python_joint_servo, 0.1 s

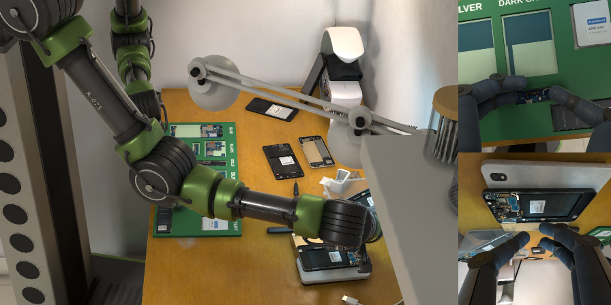R joints 10 30 64 51 -79 154, 638 -167 72, -28 55 -79, -90 -45 0, 12, tips 0 -15 145, 12 14 147, -12 14 147. L joints -67 -24 121 -8 -55 150, 270 -38 11, 44 9 -89, 3 -100 -9, 31, tips 0 26 130, 12 -17 128, -12 -28 130. Torso joints 578. Base. Camera 624 -1256 1054, -16 80 -58, 98 20 0
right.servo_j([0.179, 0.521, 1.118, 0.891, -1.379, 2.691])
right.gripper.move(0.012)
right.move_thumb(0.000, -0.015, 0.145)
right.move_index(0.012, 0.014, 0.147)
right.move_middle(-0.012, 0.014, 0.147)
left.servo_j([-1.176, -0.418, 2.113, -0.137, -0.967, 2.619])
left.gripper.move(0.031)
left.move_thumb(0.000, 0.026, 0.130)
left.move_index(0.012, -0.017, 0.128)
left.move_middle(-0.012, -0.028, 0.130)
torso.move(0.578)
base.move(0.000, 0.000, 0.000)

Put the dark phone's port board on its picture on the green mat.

right.move_thumb(0.000, -0.015, 0.146)
left.servo_j([-1.176, -0.417, 2.111, -0.138, -0.966, 2.620])
left.gripper.move(0.028)
left.move_thumb(0.000, 0.025, 0.130)
left.move_index(0.012, -0.017, 0.129)
left.move_middle(-0.012, -0.027, 0.130)
